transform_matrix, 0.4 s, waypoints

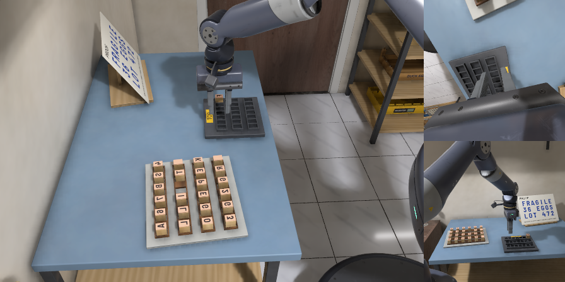R 634 -154 71, -1 0 -100, 93 36 -1, 31. Camera 406 643 698, 22 -71 -67, -96 -29 -1
matrix: -0.361 0.933 -0.006 0.634 0.933 0.361 0.000 -0.154 0.002 -0.006 -1.000 0.071; gripper: 0.031

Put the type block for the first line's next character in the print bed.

matrix: -0.406 0.914 -0.010 0.590 0.914 0.406 -0.004 0.000 0.001 -0.011 -1.000 0.065
